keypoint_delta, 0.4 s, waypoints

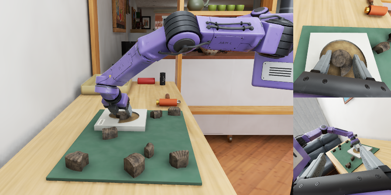R 222 47 1299, -51 7 -86, -84 18 51, 94. L -103 325 981, 18 70 69, 97 1 -26, 58. Camera 371, 0 26 97, 100 0 0

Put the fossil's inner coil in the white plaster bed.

R500500500 L500502500514499496485499504
